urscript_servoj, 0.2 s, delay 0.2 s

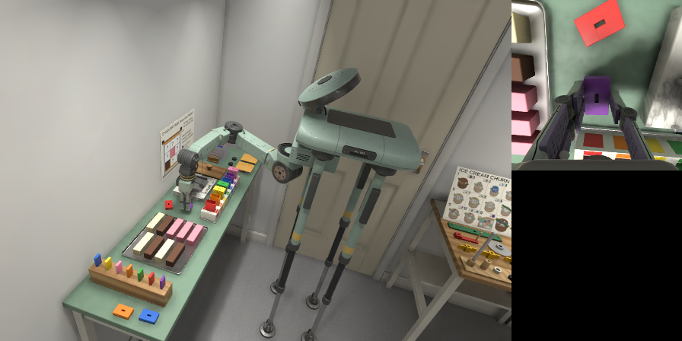R joints 30 97 -87 112 -82 90 -103, 634 205 44, 0 0 -100, 9 -100 0, 33. Torso joints 618. Base. Camera 173 1206 947, 14 -84 -53, -96 -25 14
servoj([0.5221, 1.6969, -1.5157, 1.9603, -1.4347, 1.5721, -1.7927])
rq_move(186)
set_torso([0.618])
set_base([0.000, 0.000, 0.0000])

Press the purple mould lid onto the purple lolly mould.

servoj([0.6702, 1.7764, -1.3614, 2.0480, -1.2901, 1.6637, -1.7896])
rq_move(255)
set_base([0.000, 0.000, 0.0001])
